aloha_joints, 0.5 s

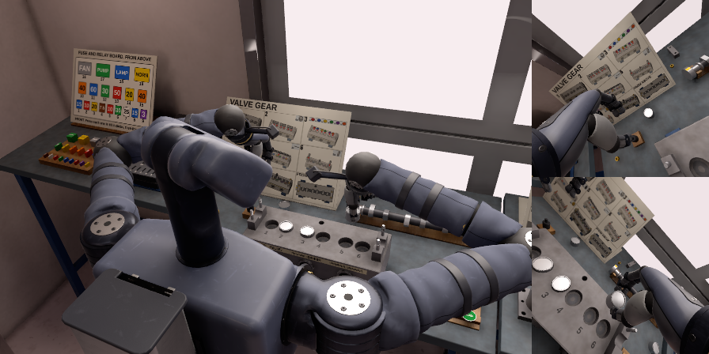R joints 88 49 -77 128 63 -83 62, 476 -120 179, 1 0 -100, 96 28 1, 28, tips 15 26 124, 24 69 125, 6 69 125, -10 43 56, -22 42 51. L joints 90 46 -75 113 62 -89 66, 546 161 202, -1 0 -100, -100 -2 1, 41, tips 15 -19 124, 23 -75 125, 6 -75 125, -10 -40 65, -22 -40 58. Torso joints 617. Base. Camera -323 -330 874, 71 39 -58, 43 -90 -8
[1.570, 0.797, -1.312, 1.980, 1.085, -1.553, 1.145, 0.42, 0.015, -0.019, 0.124, 0.023, -0.075, 0.125, 0.006, -0.075, 0.125, -0.010, -0.040, 0.065, -0.022, -0.040, 0.058, 1.543, 0.849, -1.340, 2.228, 1.104, -1.441, 1.089, 0.29, 0.015, 0.026, 0.124, 0.024, 0.069, 0.125, 0.006, 0.069, 0.125, -0.010, 0.043, 0.056, -0.022, 0.042, 0.051, 0.617, 0.000, 0.000, 0.000]

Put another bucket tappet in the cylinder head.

[1.565, 0.809, -1.310, 1.961, 1.073, -1.535, 1.115, 0.42, 0.015, -0.019, 0.124, 0.023, -0.075, 0.125, 0.006, -0.074, 0.125, -0.010, -0.040, 0.066, -0.021, -0.040, 0.060, 1.474, 0.647, -1.417, 2.294, 0.940, -1.540, 1.327, 0.14, 0.016, 0.044, 0.119, 0.023, 0.059, 0.122, 0.006, 0.059, 0.122, -0.010, 0.043, 0.056, -0.021, 0.042, 0.051, 0.618, 0.000, 0.000, 0.000]
